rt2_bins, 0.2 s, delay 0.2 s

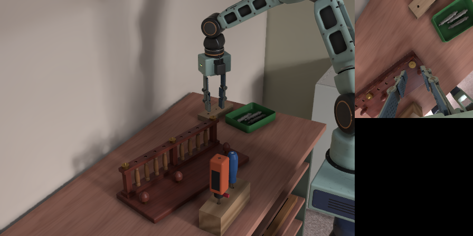R 532 -149 192, 0 -1 -100, -59 -81 1, 40. Base. Camera -139 1143 938, 47 -74 -48, -85 -52 -4

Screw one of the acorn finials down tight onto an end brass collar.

0 123 130 125 128 128 204 181 128 128 128
